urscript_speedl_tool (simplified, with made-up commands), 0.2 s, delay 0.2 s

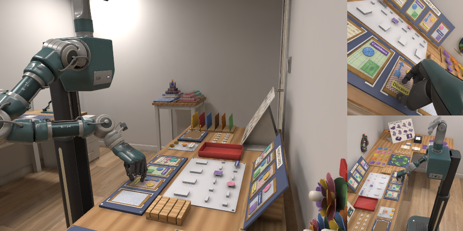R -150 403 822, 4 100 -1, 93 -4 -35, 14, tips 15 27 124, 16 66 126, 7 45 62, -10 43 56, -22 42 50. Base. Camera 420, -1 21 98, 100 4 0

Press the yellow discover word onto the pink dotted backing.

speedl(in_tool([-0.006, -0.041, -0.020, 0.39, 0.01, -0.01]), a=5)
rq_move(221)
set_thumb([-0.001, 0.008, 0.000])
set_index([-0.005, 0.003, -0.005])
set_middle([0.000, -0.008, 0.030])
set_ring([0.000, -0.010, 0.024])
set_little([0.000, -0.006, 0.022])
set_base([0.000, 0.000, 0.00])
